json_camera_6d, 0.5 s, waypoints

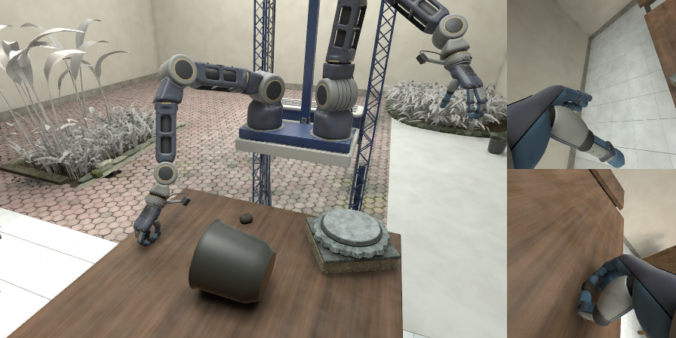R -314 225 998, -1 90 43, -52 37 -77, 6, tips 15 25 90, 15 51 91, 5 37 63, -9 34 56. L 556 -162 889, -1 90 43, -28 -42 86, 81, tips 13 10 103, 18 -89 104, 3 -89 105, -11 -90 102. Camera 639, 1 -90 -44
{"right": {"position": [-0.314, 0.225, 0.998], "rotation": [0.857, 0.230, -0.461, -0.515, 0.366, -0.775], "gripper": 0.006, "thumb": [0.015, 0.025, 0.090], "index": [0.015, 0.051, 0.091], "middle": [0.005, 0.037, 0.063], "ring": [-0.009, 0.034, 0.056]}, "left": {"position": [0.556, -0.162, 0.889], "rotation": [-0.960, 0.112, -0.257, -0.280, -0.421, 0.863], "gripper": 0.081, "thumb": [0.013, 0.010, 0.103], "index": [0.018, -0.089, 0.104], "middle": [0.003, -0.089, 0.105], "ring": [-0.011, -0.090, 0.102]}}

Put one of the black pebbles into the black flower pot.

{"right": {"position": [-0.309, 0.201, 0.983], "rotation": [0.883, 0.216, -0.416, -0.469, 0.374, -0.800], "gripper": 0.000, "thumb": [0.015, 0.030, 0.089], "index": [0.016, 0.046, 0.090], "middle": [0.005, 0.037, 0.057], "ring": [-0.009, 0.034, 0.051]}, "left": {"position": [0.556, -0.162, 0.889], "rotation": [-0.960, 0.111, -0.256, -0.279, -0.421, 0.863], "gripper": 0.081, "thumb": [0.013, 0.010, 0.103], "index": [0.018, -0.089, 0.104], "middle": [0.003, -0.089, 0.105], "ring": [-0.011, -0.090, 0.102]}}
